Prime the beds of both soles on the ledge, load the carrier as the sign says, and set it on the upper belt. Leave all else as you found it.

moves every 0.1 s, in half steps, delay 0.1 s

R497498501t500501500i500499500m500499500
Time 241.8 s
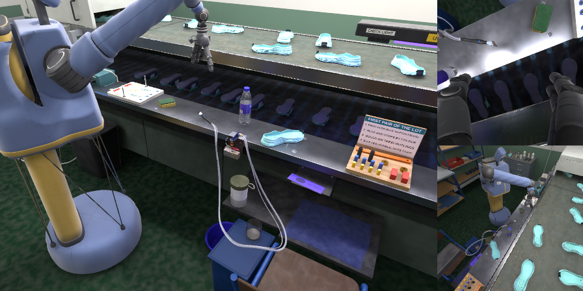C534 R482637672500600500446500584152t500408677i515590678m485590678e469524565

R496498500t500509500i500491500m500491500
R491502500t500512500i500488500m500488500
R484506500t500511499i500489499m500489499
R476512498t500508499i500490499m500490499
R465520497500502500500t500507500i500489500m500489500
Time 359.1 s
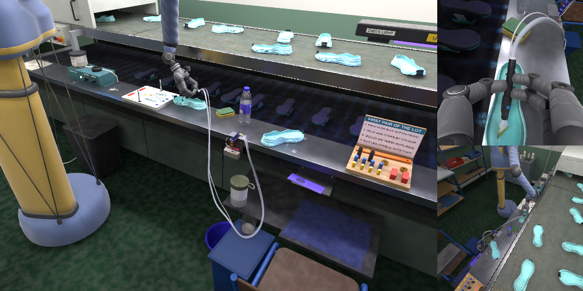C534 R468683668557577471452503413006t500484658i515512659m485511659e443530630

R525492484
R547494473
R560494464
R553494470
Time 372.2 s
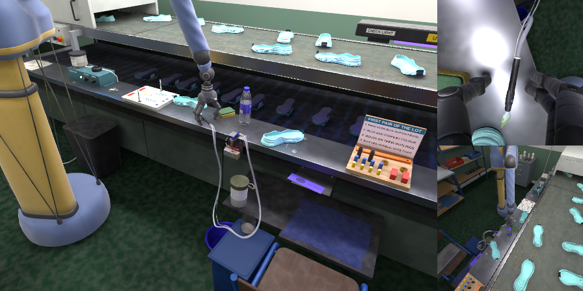C534 R490698617501600499414500448074t500451676i515549678m485545678e443510616

R488440518500494500500t500494500i500504500m500506500
R482440533500490500500t500493500i500505500m500506500
R475456550500486500500e498480492
R473472563502484501500e498492495
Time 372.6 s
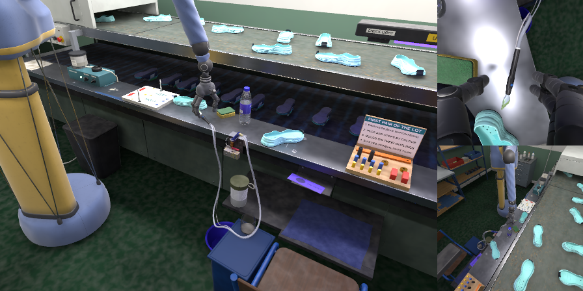C534 R487687623501600499417500444087t500445677i515554678m485554678e442499613

R472482569502482501500t500499500e500502500
R472484569500482500500e501506503
R468484567499482502500
R468480567499482502500
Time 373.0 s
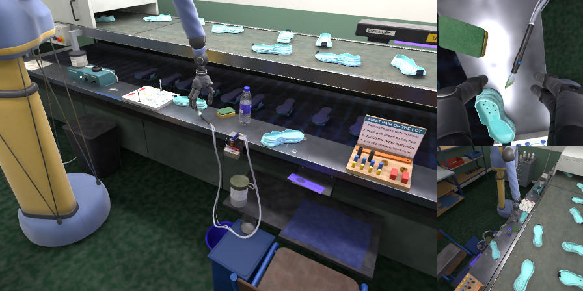C534 R481684637501600499425500434090t500443677i515555678m485555678e442496612

R468480567500482500500
R469482570502482501500
R470482568502482501500
R473482567500482500500
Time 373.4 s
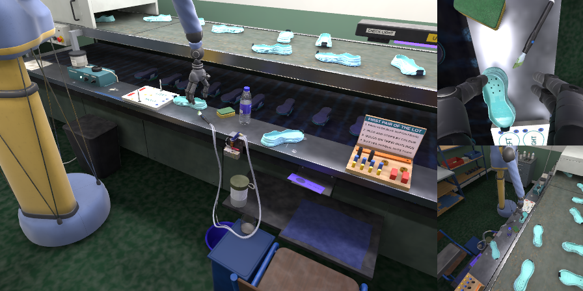C534 R475680652501600500435500424090t500443677i515555678m485555678e442495612

R472484564500482500500
R472486560502484501500
R475488555502486501500
R477494547500488500500
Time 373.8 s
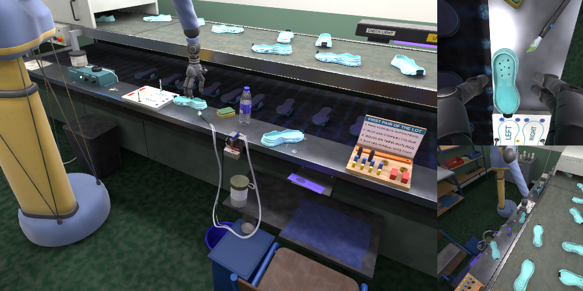C534 R470677665500600500445500417090t500443677i515555678m485555678e442497614

R483506536500490500500
R488518523500494500500
R492522511
R495520504501498498500
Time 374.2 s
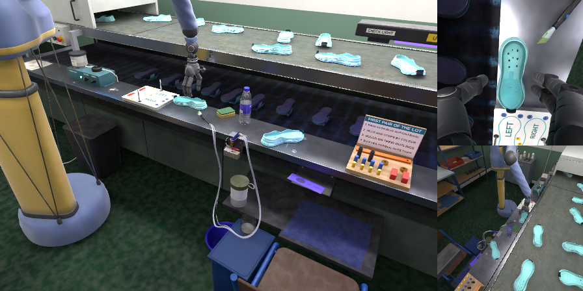C534 R467680673500600500450500413090t500443677i515555678m485555678e443501616

R498512499
R496508498
hold
hold
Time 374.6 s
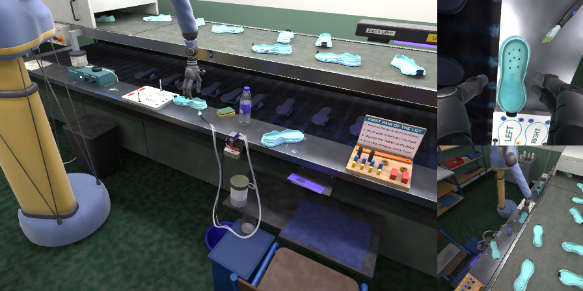C534 R467683673501600500451500413090t500443677i515555678m485555678e443504617

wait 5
R497504496499502502500
R498516492
R497532489502502501500
R499544490502502501500
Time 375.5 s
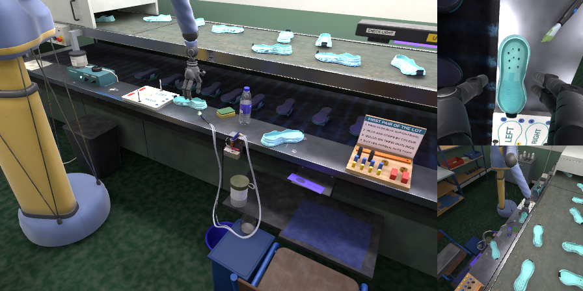C534 R467685672500600499450499413090t500443677i515555678m485555678e443506618

R497544494
R496538498
R499524497
R496514498
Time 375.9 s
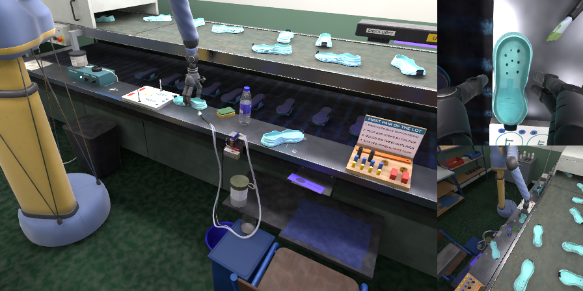C534 R467694671499600500449500414090t500443677i515555678m485555678e444513620

hold
hold
hold
Rt500508500i500492500m500492500
Rt500512495i500488495m500488495
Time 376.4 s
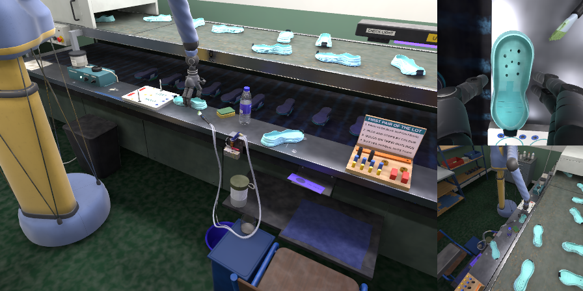C534 R467696671499600500449500414090t500443677i515555678m485555678e444514621

Rt500512493i500488493m500488493
Rt500510490i500492492m500492492
Rt500503498i500499500m500499500
Rt500504502i500498502m500498502
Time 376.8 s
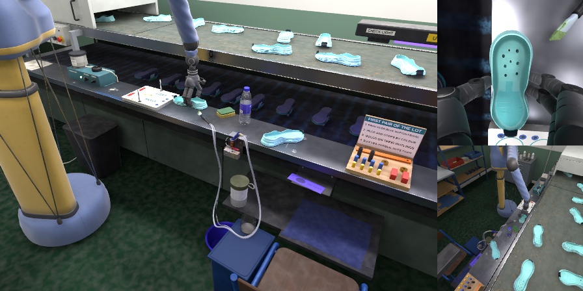C534 R467696671499600500449500414066t500455670i515543672m485543672e444514621

Rt500504503i500496503m500497503
Rt500505499i500494499m500495499
R497492496t500506498m500495498
R499480497t500507498i500494498m500495498
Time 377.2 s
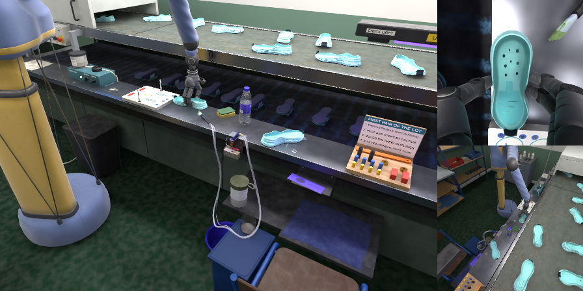C534 R467696671499600500449500414064t500456672i515543674m485543674e444514621

R498456499500506500500m500495499
R496432500500516500500t500508498
R493432501500534500500i500494499m500495499
R493458501500556500500
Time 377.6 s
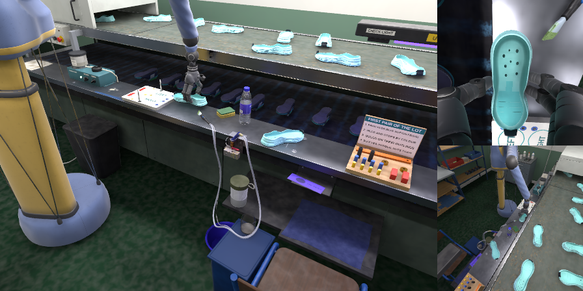C534 R467689671500600500445500417062t500457671i515542673m485542673e443508619

R491484500499570502500
R490496501499574502500
R490496501500574500500
R488494501498572499500
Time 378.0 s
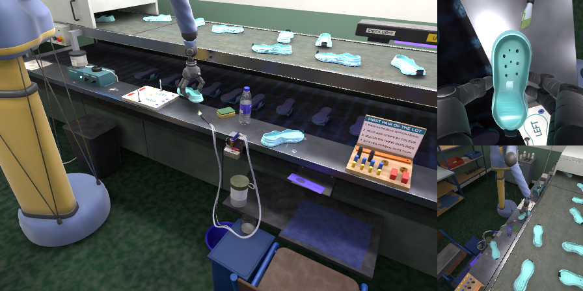C534 R465683672500600500413500451061t500458670i515541673m485541673e443504617

R488492501498574499500e500510496
R490492501500574500500e500514496
R490494501499574502500
R491494500499574502500i500494498m500494499
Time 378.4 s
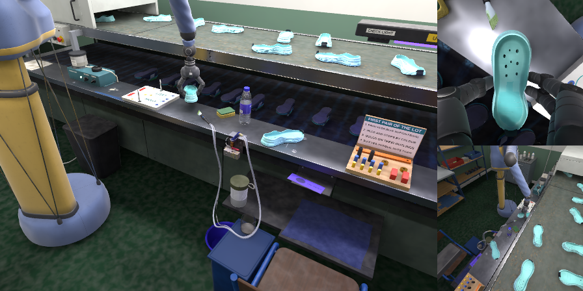C534 R463683672500600500400500503060t500459670i515541673m485541673e443504616

R491496500500574500500
R489496499498572499500
R488496501498574499500
R490498501500574500500
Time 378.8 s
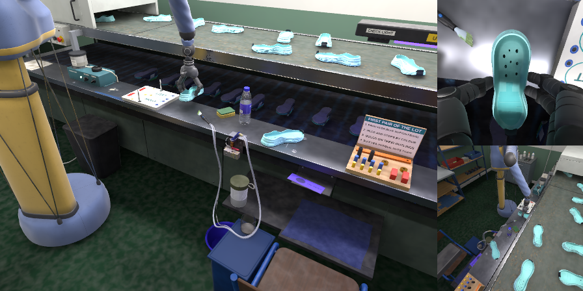C534 R462683673500600500416500554059t500459670i515540672m485540673e443504615

R490498501500574500500
R490498501499574502500
R490498501499574502500
R491498500500574500500
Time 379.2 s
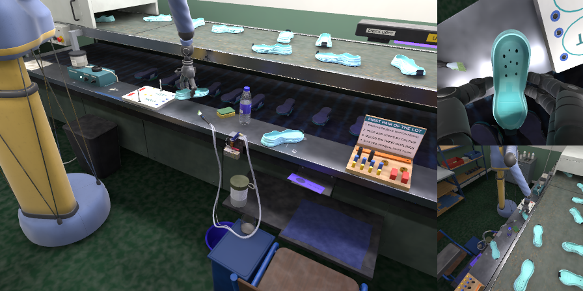C534 R460683673500600500456500590058t500459670i515540672m485540672e443505615

R489500499500574500500
R489500499500574500500
R488498501500570500500
R490498501500566500500
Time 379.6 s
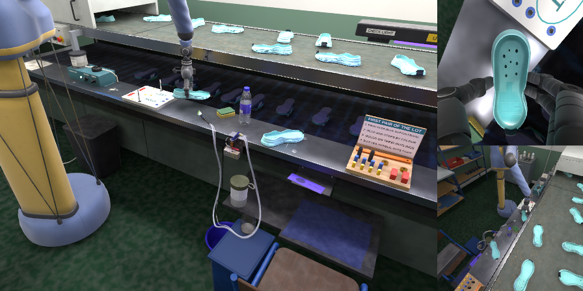C534 R458683673500600500509500600058t500459670i515539672m485540672e443505615

R493506501499556502500
R493520501499544502500
R496526500500528500500
R496524498501512498500
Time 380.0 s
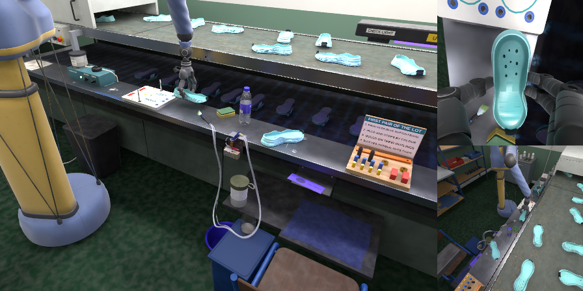C534 R457686674499600500549501587058t500459670i515539672m485540672e443507616

R499514497
R496504498500500500500
hold
hold
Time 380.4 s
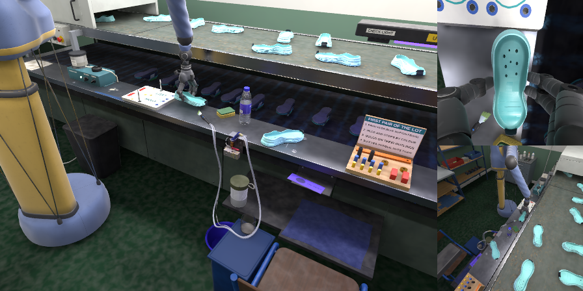C534 R457690674499600500554500584058t500459670i515539672m485540672e443510618

hold
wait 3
R499508502499502497500
R501518503i500496499m500496498
R499528502
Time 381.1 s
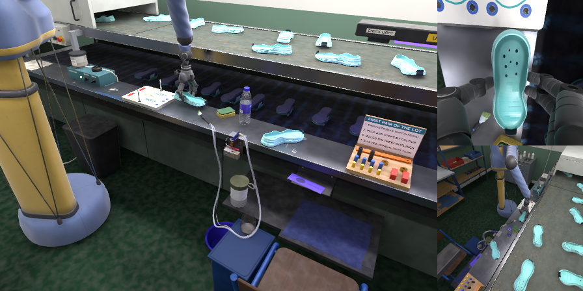C534 R457691674500600500554500584058t500459670i515539672m485539672e443511618

R497530501
R490522501
R489506503
hold
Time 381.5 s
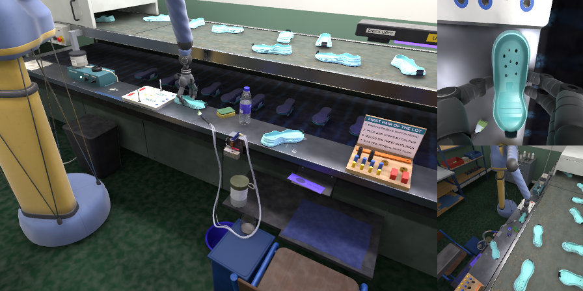C534 R457697675500600499555500584057t500459670i515539672m485539671e444516621

R493498501
R496498500
hold
Rt500504499i500497499m500497499
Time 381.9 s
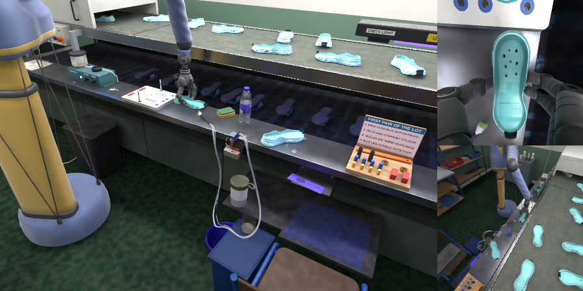C534 R456697675501600500555500584057t500459670i515539672m485539671e444516621

Rt500501500i500499500m500499500
Rt500499501i500501501m500501501
Rt500499503i500502504m500502504
Rt500498505i500502505m500502505
Rt500497505i500504505m500503505
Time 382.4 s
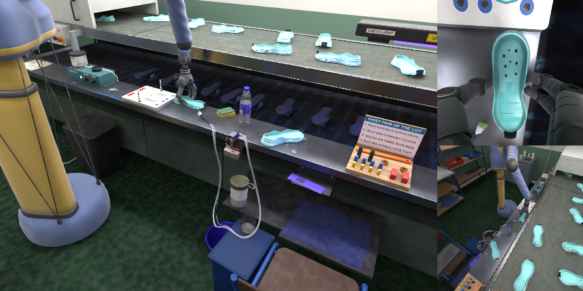C534 R456697676500600500555500584061t500457671i515540673m485540672e444516621

Rt500492504i500507503m500509504
Rt500491503i500507502m500509504
Rt500495500m500506501
Ri500503500
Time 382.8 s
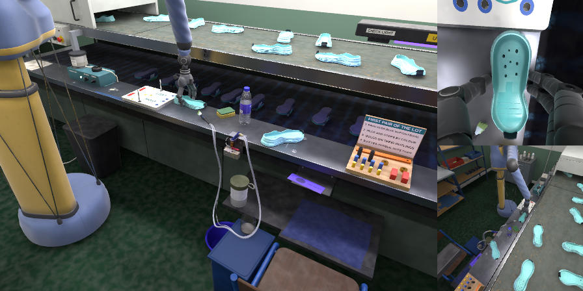C534 R456697676500600500555500584076t500450677i515547678m485549678e444516621

R498494499m500500499
R498488499
R498478499i500501500
R499468497
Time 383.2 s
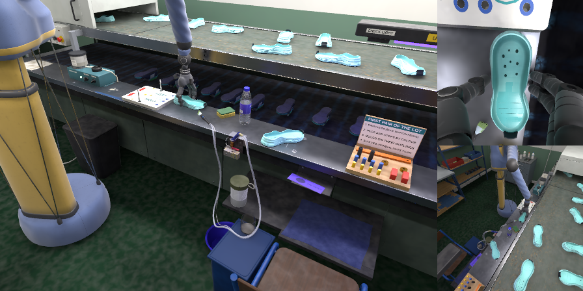C534 R456697676500600500555500584080t500448676i515550678m485551678e444516621

R499464497
R498470499
R498480499
hold
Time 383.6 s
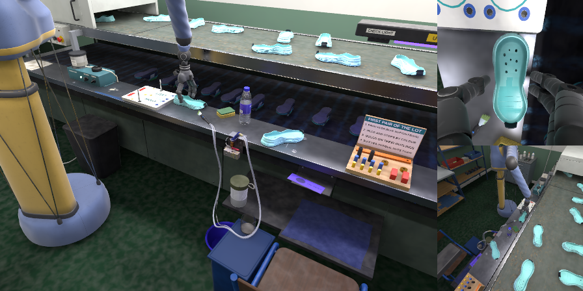C534 R456691676500600500555500584080t500448676i515550678m485551678e444511619

hold
hold
R500490496500496500500t500508494i500492493m500492493
R503486490500488500500t500512488i500488487m500488488
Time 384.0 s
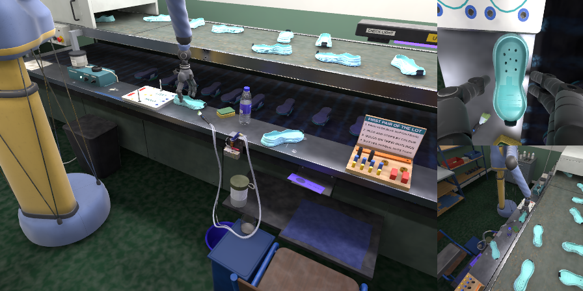C534 R456690676500600500555500584080t500448676i515550678m485551678e443510618

R509488480500474500500t500512486i500487484m500487484
R513492471500458500500t500512487i500488488m500488488
R520492463503444499500t500508493i500489494m500489494e499492488
R523492458503436499500t500505497i500497498m500497498e499492486
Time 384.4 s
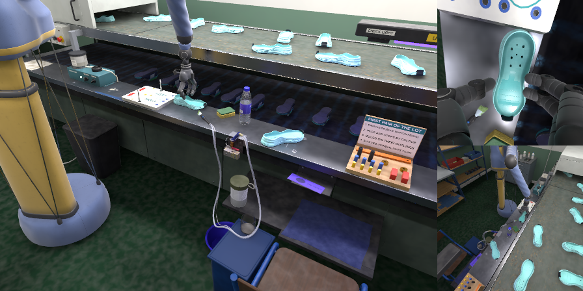C534 R458688672500600499538501592049t500463662i515534662m485534662e443508617

R526492453500432500500t500503500i500496500m500495500
R525494450500430500500t500503500i500497500m500497500
R526492453500430500500t500494504i500498499m500498499
R525492454502430501500t500501499i500496499m500496499
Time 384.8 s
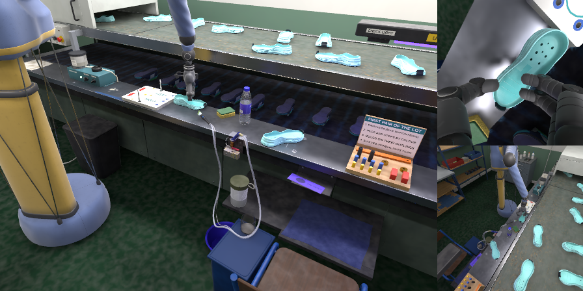C534 R463687662500600500490500600036t500469659i515528660m485528660e443504614

R526492453503430499500t500502499i500499500m500499500
R526492453501430498500t500506497i500498500m500498500
R526492453500430500500t500507498i500497499m500497499
R526494453500430500500t500502500i500501500m500501500
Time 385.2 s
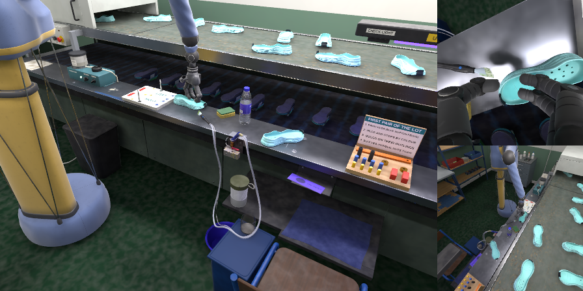C534 R469686653500600500442500582033t500470658i515526660m485526660e442500613

R526496453501428498500
R526498453501428498500
R527496451500430500500
R526496453500430500500
